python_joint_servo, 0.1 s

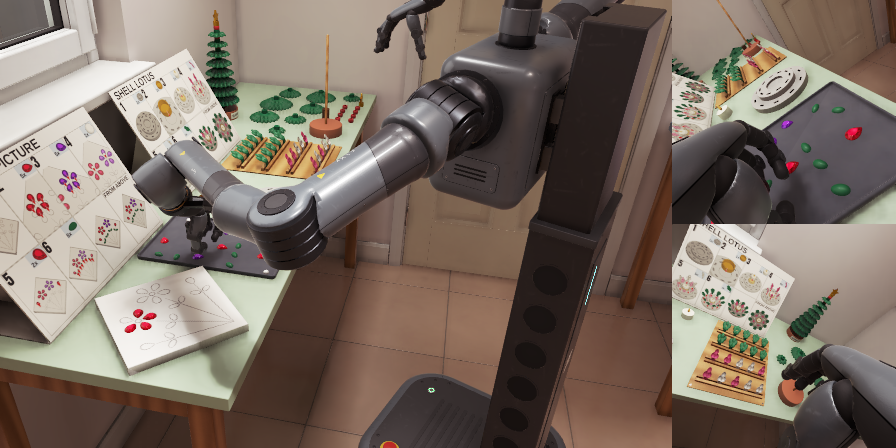R joints 69 131 -55 130 -71 56 -156, 419 -299 1096, 0 1 -100, 100 0 0, 96, tips 17 -13 122, 29 106 123, 6 107 125, -18 107 121. L joints 21 69 -27 100 101 -65 -50, 517 302 799, -7 -3 -100, -36 93 0, 10, tips 17 -28 107, 26 -65 109, 6 -44 75, -13 -40 67. Torso joints 601. Camera -252 1021 1455, 46 -73 -50, -83 -55 3
right.servo_j([1.201, 2.290, -0.959, 2.261, -1.245, 0.981, -2.714])
right.gripper.move(0.096)
right.move_thumb(0.017, -0.013, 0.122)
right.move_index(0.029, 0.106, 0.123)
right.move_middle(0.006, 0.107, 0.125)
right.move_ring(-0.018, 0.107, 0.121)
left.servo_j([0.362, 1.206, -0.479, 1.751, 1.766, -1.128, -0.873])
left.gripper.move(0.010)
left.move_thumb(0.017, -0.028, 0.107)
left.move_index(0.026, -0.065, 0.109)
left.move_middle(0.006, -0.044, 0.075)
left.move_ring(-0.013, -0.040, 0.067)
torso.move(0.601)

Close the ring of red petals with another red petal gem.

right.servo_j([1.202, 2.291, -0.959, 2.262, -1.244, 0.981, -2.713])
left.servo_j([0.401, 1.138, -0.541, 1.775, 1.663, -1.069, -0.759])
left.gripper.move(0.011)
left.move_thumb(0.017, -0.027, 0.107)
left.move_index(0.026, -0.066, 0.109)
left.move_middle(0.006, -0.044, 0.074)
